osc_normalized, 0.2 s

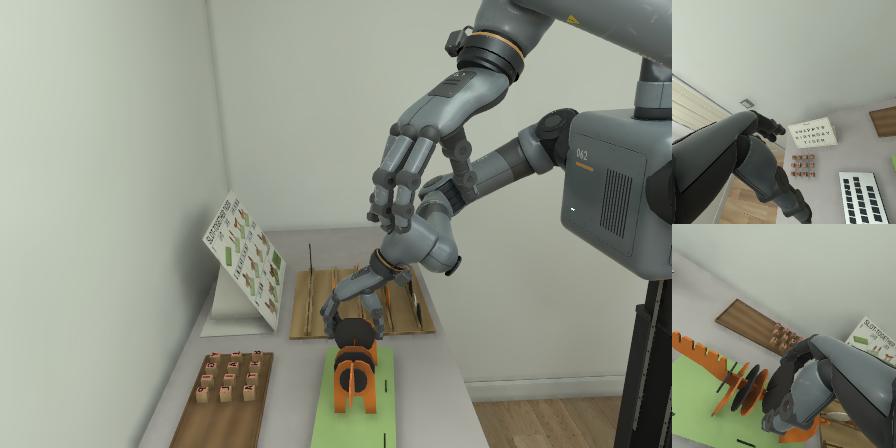R 578 -21 167, 0 0 -100, 95 -32 0, 72, tips 17 1 124, 28 90 124, 6 88 124, -16 84 121. L 539 333 533, 0 0 -100, -91 -42 0, 96, tips 17 13 122, 29 -106 123, 6 -107 125, -18 -107 121. Base. Camera 686 844 701, -9 -94 -34, -99 11 -4

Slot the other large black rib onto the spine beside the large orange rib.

[-0.001, -0.003, -0.050, 0.000, 0.000, 0.000, -0.42, 0.000, 0.000, 0.000, 0.000, 0.000, 0.000, 0.000, 0.000, 0.000, 0.000, 0.000, 0.000, 0.000, 0.000, 0.000, 0.000, 0.000, 0.000, -1.00, 0.000, 0.000, 0.000, 0.000, 0.000, 0.000, 0.000, 0.000, 0.000, 0.000, 0.000, 0.000, 0.000, 0.000, 0.000]
